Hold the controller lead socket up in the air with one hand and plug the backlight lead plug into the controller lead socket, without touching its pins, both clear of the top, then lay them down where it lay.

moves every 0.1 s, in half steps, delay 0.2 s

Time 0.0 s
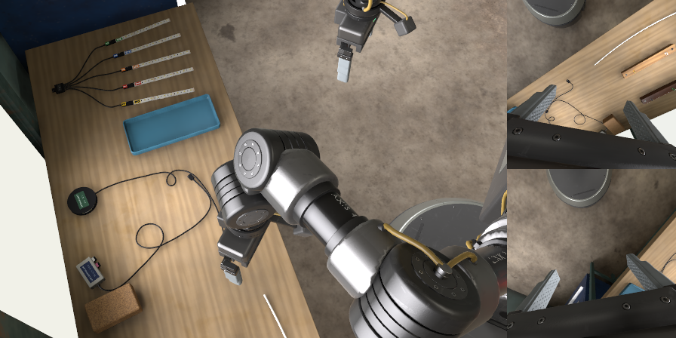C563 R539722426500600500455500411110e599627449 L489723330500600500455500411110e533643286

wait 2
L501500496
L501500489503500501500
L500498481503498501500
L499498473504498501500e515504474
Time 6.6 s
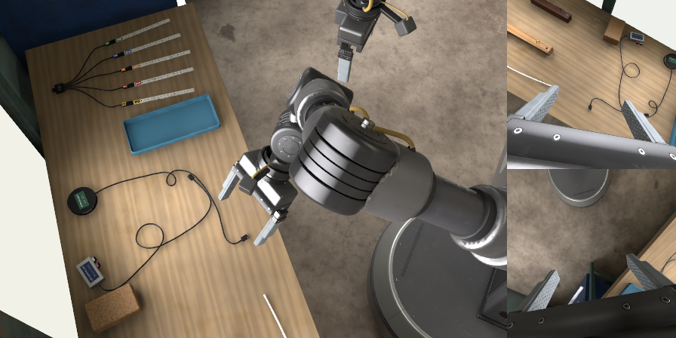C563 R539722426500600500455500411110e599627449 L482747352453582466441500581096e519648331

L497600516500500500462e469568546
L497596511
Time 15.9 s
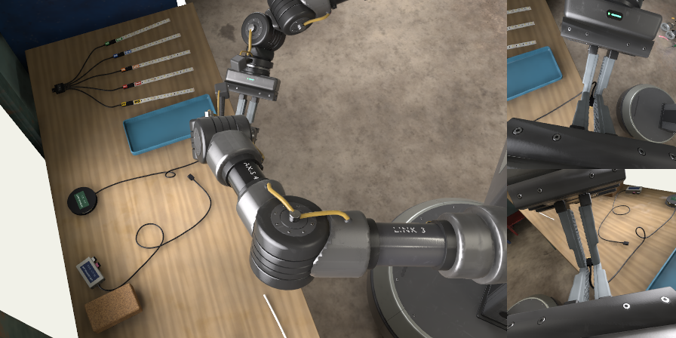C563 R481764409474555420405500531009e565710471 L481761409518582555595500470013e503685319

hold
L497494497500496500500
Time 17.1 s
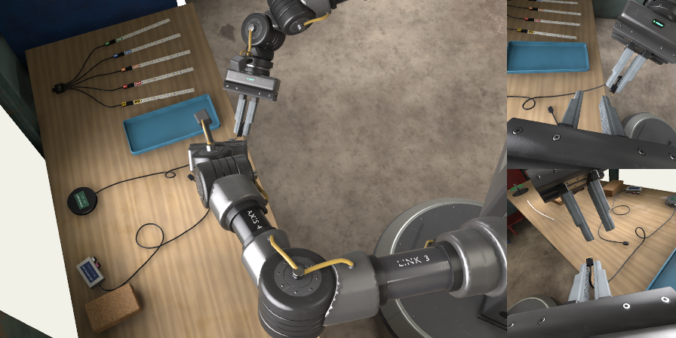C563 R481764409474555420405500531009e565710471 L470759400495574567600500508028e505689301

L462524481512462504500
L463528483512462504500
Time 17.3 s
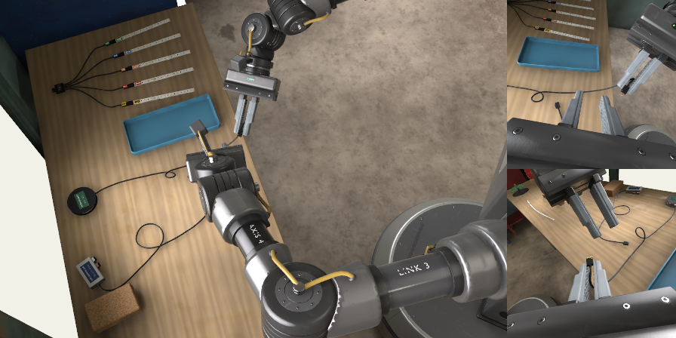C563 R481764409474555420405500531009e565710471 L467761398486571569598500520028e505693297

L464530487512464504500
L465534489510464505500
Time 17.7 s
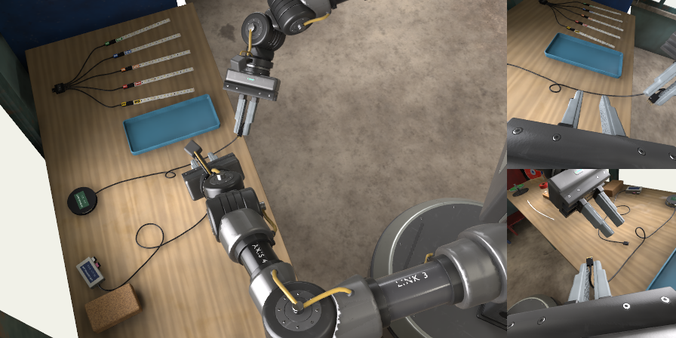C563 R481764409474555421405500531009e565710471 L458768394465564568589500546028e506701293

L472542497509468508500
L477538501506472506500e495530516
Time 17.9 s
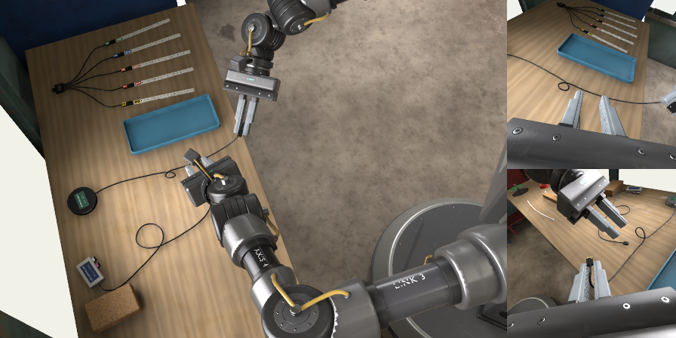C563 R481764409474555420405500531009e565710471 L455772394455561566582500557028e506705293

L484534503506478504500e494522521
L491524503503486503500e497520516
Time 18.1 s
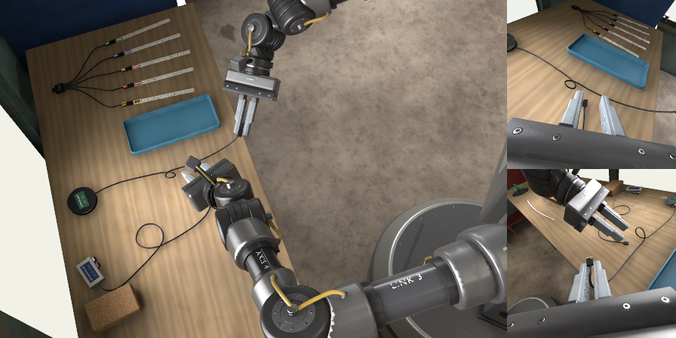C563 R481764409474555421405500531009e565710471 L453775394449559563578500563028e506707294

L497512503e499512504
L498502501501498502500e500502500
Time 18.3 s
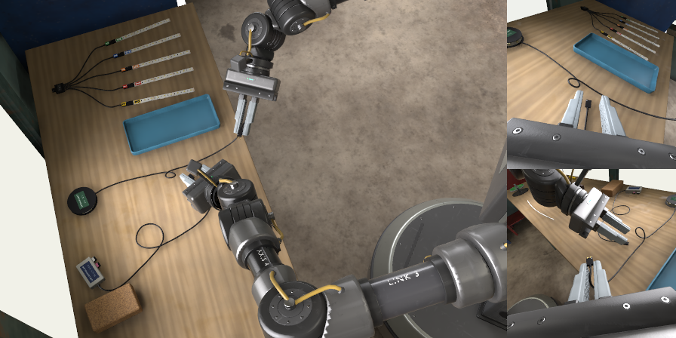C563 R481764409474555420405500531009e565710471 L451778394444557560573500569028e505711296

L500500500
hold
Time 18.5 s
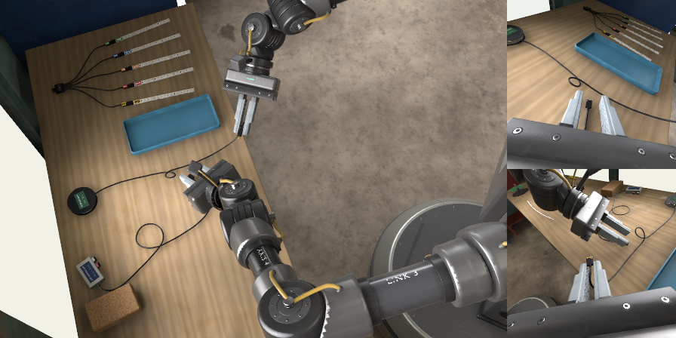C563 R481764409474555420405500531009e565710471 L451779394443556560572500569028e505711297

L501500502500500500494
L499506503
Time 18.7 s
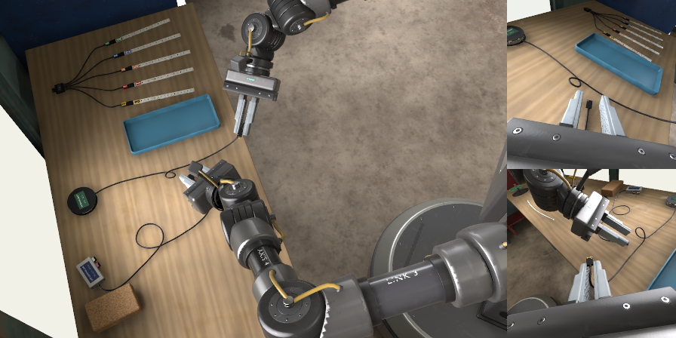C563 R481764409474555420405500531009e565710471 L451779394443556560572500569028e505711297

L497514503
L497516503
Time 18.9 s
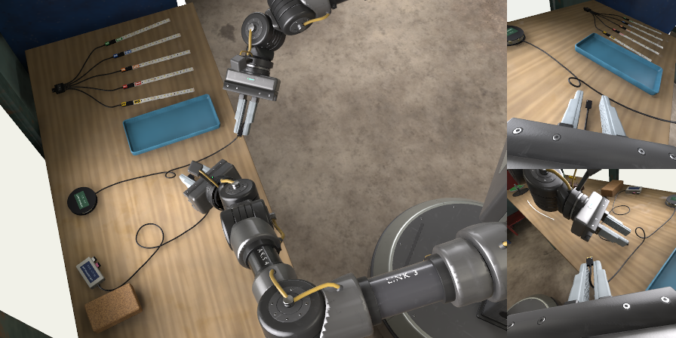C563 R481764409474555420405500531009e565710471 L451779394443556560572500569028e505711297

L499514503
L500510500
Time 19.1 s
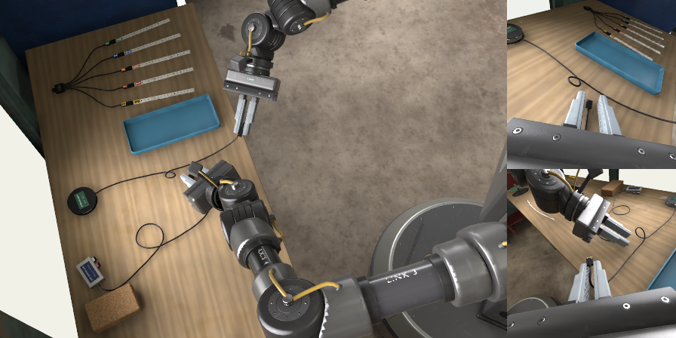C563 R481764409474555420405500531009e565710471 L451780395443556560572500569022e505712297

L500508500
L500504500
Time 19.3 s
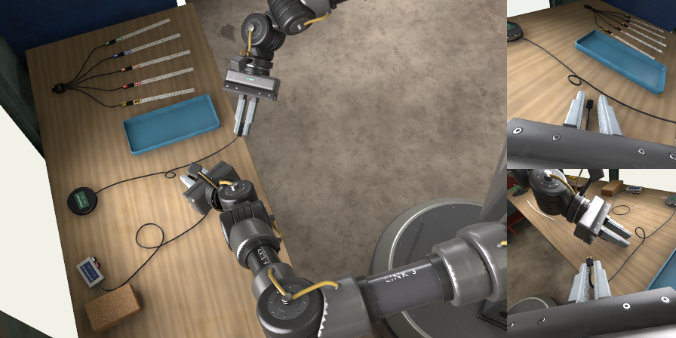C563 R481764409474555420405500531009e565710471 L450782395443556560572500569022e505713298

hold
hold
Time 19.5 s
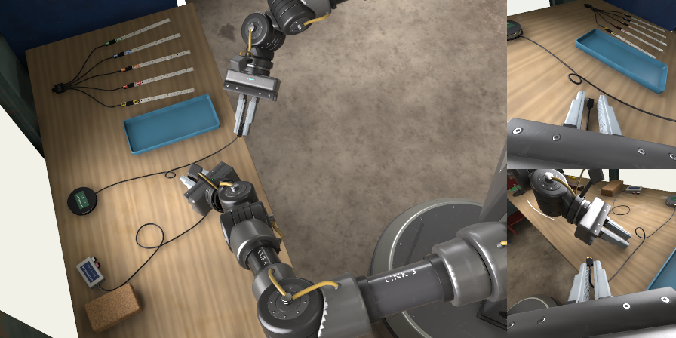C563 R481764409474555420405500531009e565710471 L450782395443556560572500569022e505713298

L501502502500502500478
hold
hold
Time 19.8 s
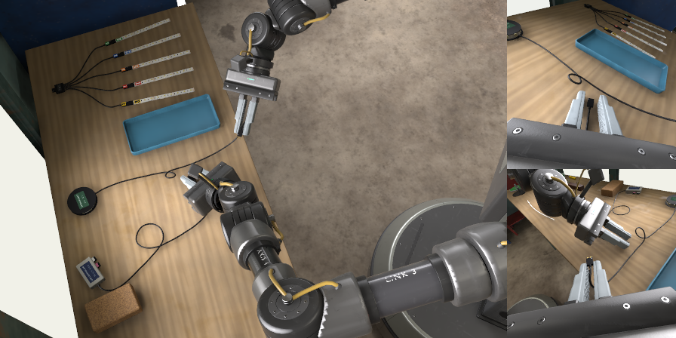C563 R481764409474555420405500531009e565710471 L450782395443556560572500569022e505714298

hold
R500500500 L500500500
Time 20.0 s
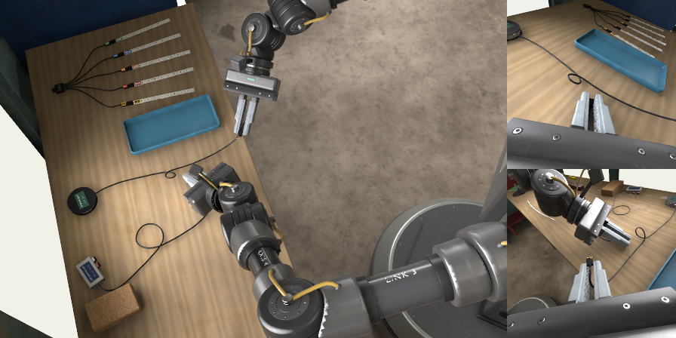C563 R481764409474555420405500531009e565710471 L451782395443556560573500569009e505714298

R499500498500502500500 L502482499500506500500
R497500497498502501500 L506462498500514500500
R496500495498502501500 L513444494503522501500
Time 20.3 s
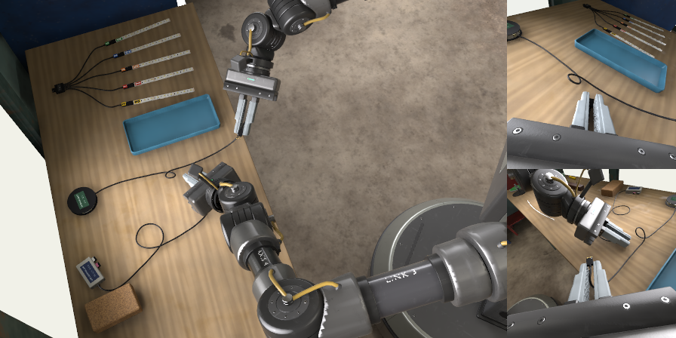C563 R481764409474555420405500531009e565710471 L451782395443556560573500569009e505714298

R496498493496502501500 L520442491503530501500
R494498489496504501500 L526446489503536501500
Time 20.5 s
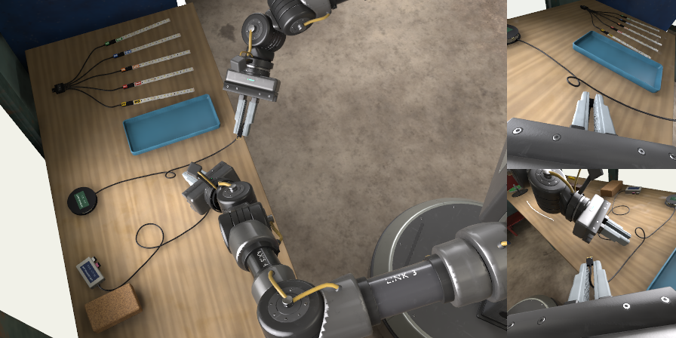C563 R481764409474555420405500531009e565710471 L451779395445556563575500566009e505712296

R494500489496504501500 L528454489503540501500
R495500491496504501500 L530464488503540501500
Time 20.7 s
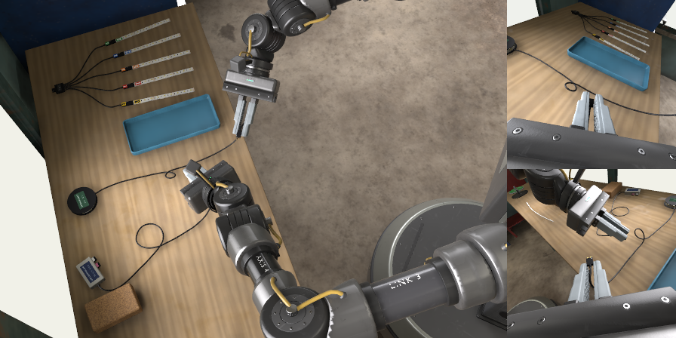C563 R480764408473553420405500532009e565711471 L453772393453555569583500556009e507707291

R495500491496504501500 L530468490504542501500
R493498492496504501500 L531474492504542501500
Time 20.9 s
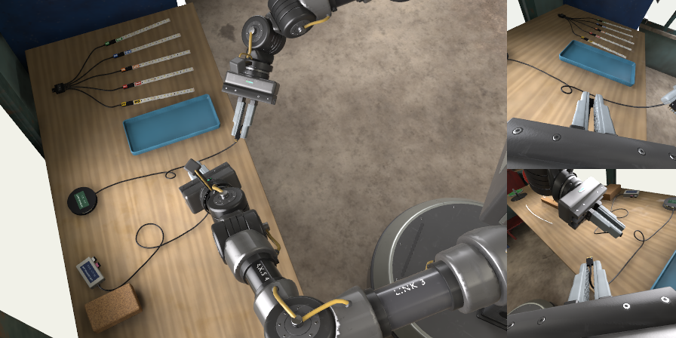C563 R479764407472552420406500533009e565712470 L456768392463554575590500544009e509706287

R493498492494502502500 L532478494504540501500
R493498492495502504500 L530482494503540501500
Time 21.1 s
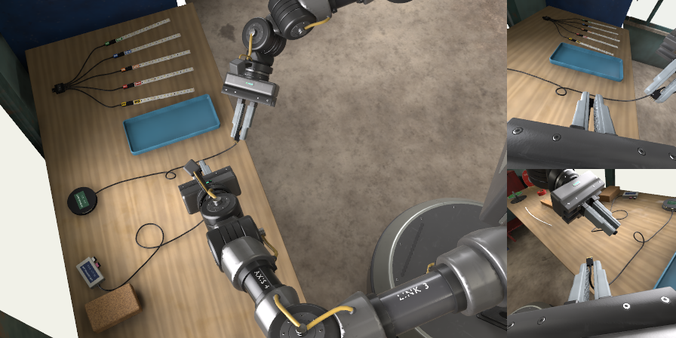C563 R479764406471552419406500534009e565712471 L459766392470553579594500535009e509705286

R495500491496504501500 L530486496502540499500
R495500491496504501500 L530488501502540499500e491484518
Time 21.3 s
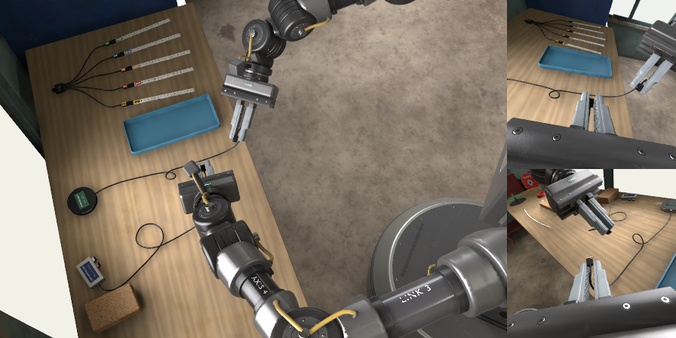C563 R478764405470550419406500535009e565713470 L461764391481552583598500522009e510704285

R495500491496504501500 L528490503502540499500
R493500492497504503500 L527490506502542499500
